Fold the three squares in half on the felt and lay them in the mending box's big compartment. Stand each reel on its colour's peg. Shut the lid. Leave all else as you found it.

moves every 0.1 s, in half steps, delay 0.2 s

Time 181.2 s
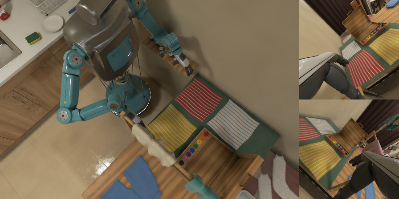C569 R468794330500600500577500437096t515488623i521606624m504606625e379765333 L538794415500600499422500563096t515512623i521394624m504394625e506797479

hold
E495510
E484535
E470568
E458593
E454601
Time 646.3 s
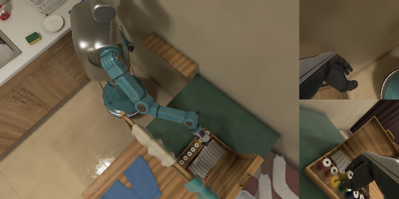C569 R567834309499599485575491434021t515527624i521563625m504563626e480789356 L432927536480594473445466424030t515476624i521431625m504431625e398810552

R500514500
R500514500
R500512500
R500512500
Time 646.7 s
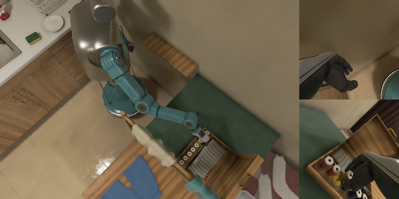C569 R567837310499599485575491434021t515527624i521563625m504563626e480789357 L432927536480594473445466424030t515476624i521431625m504431625e398810552

R500512500t500507499i500496499
hold
R500502500
hold
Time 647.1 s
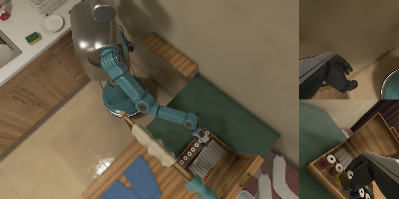C569 R567839309499599485575491434021t515527624i521563625m504563626e481789357 L432927536480594473445466424030t515476624i521431625m504431625e398810552

hold
R500506500
R500512500
R500514500
R498514499
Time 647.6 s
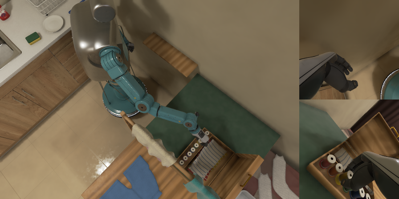C569 R567840309499599485575491434021t515527624i521563625m504563626e481789358 L432927536480594473445466424030t515476624i521431625m504431625e398810552

hold
hold
hold
hold
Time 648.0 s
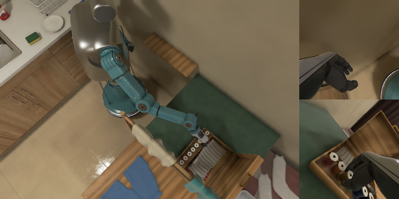C569 R567842309499599485575491434021t515527624i521563625m504563626e481790358 L432927536480594473445466424030t515476624i521431625m504431625e398810552

hold
R501500498
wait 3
Rt500504499i500498499m500498499
Rt500501500i500499500m500499500
Rt500499500i500501500m500501500
Rt500498500i500502500m500502500
R498502499t500498500i500503500m500503500
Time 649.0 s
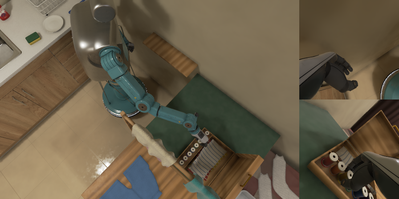C569 R567842309499599485575491434022t515526625i521563626m504563626e481789358 L432927536480594473445466424030t515476624i521431625m504431625e398810552

Rt500497500i500503500m500503500
R500500500t500494500i500508500m500509500
Rt500496500
Rt500498500m500505499
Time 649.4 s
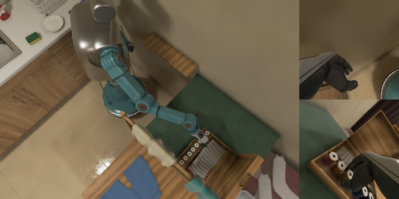C569 R566842309499599485575491434028t515523625i521567626m504567626e481790358 L432927536480594473445466424030t515476624i521431625m504431625e398810552

hold
hold
hold
R500494500
R500480500
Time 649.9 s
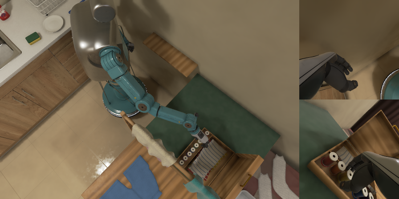C569 R566842309499599485575491434038t515520625i521573626m504573625e481790358 L432927536480594473445466424030t515476624i521431625m504431625e398810552

R500470500
R500470500
R500470500
R500470500
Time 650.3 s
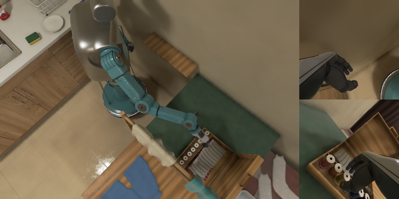C569 R566837309499599485575491434038t515520625i521573626m504573625e480789357 L432927536480594473445466424030t515476624i521431625m504431625e398810552

R500476500
R500488500
hold
hold
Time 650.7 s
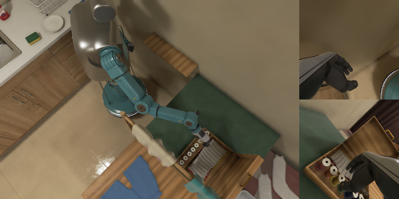C569 R566832309499599485575491434038t515520625i521573626m504573625e480788356 L432927536480594473445466424030t515476624i521431625m504431625e398810552

R502476501499500498500
R501452502500500494500
R503442505500500492500
R503442505498500491500t500501500i500499500m500499500
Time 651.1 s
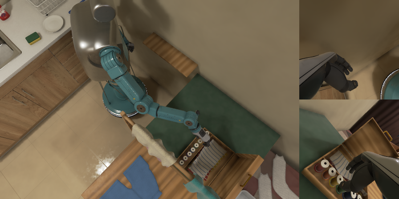C569 R567827309501599485575489434038t515520625i521573626m504573625e479788355 L432927536480594473445466424030t515476624i521431625m504431625e398810552

R505440503496500491500
R508438502494500490500t500502500i500498500m500498500
R514438502495500488500
R519438499495500488500t500502500i500498500m500498500
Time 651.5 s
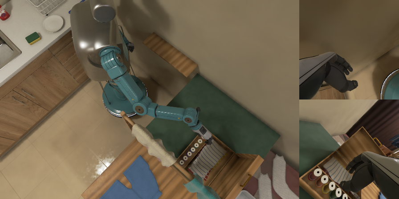C569 R568814310508598482574482435036t515521625i521572626m504572625e477787353 L432927536480594473445466424030t515476624i521431625m504431625e398810552

R524436496495502488500t500505499i500497499m500499500
R528436495495502488500t500502500i500498500m500498500
R533436492495500488500t500504499i500497500m500499500
R536436491495500488500t500501500i500499500m500498500
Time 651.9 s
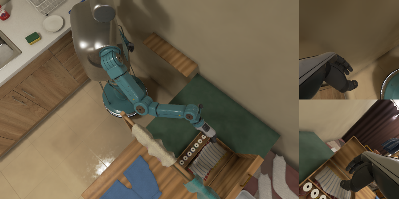C569 R573800309516596478571473435029t515525624i521569625m504570625e481784352 L432927536480594473445466424030t515476624i521431625m504431625e398810552

R540434490495500488500t500503500i500499500m500499500
R543432487495500488500t500500501m500498500
R547430486493500488500t500501500i500498500m500499500
R545434485493500488500t500499500i500499500
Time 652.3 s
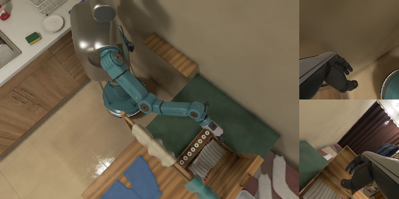C569 R582786307524594475569465436026t515527624i521568625m504568625e488776354 L432927536480594473445466424030t515476624i521431625m504431625e398810552

R529458491
hold
hold
hold
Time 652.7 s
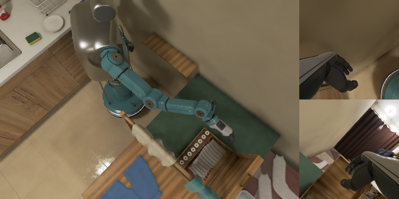C569 R589777305529592472567460437026t515526624i521567625m504568625e494768356 L432927536480594473445466424030t515476624i521431625m504431625e398810552

hold
R496500499
R493500496 B501498501
R489500495500502500500 B502497503
R485502494 B503497504
